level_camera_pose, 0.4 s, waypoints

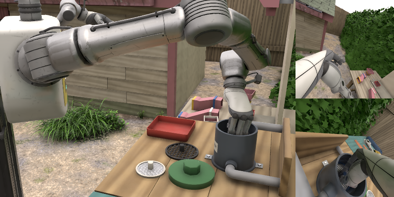R 261 455 882, -12 99 -1, 7 0 -100, 3, tips 16 35 134, 17 62 135, 7 47 79, -11 43 70. L -169 246 1626, 76 57 -32, -34 -8 -94, 104, tips 9 10 133, 25 -112 135, 7 -113 135, -11 -113 131. Base. Camera 535, 0 35 94, 100 1 0
R565614471488599499507500400003t500500500i500500500m500500500r500500500 L458562656576557468466492406104t500500500i500500500m500500500r500500500 B500500500

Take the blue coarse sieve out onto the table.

R565601471488599499507500400000t501512496i502488496m500500494r500500495 L458561656
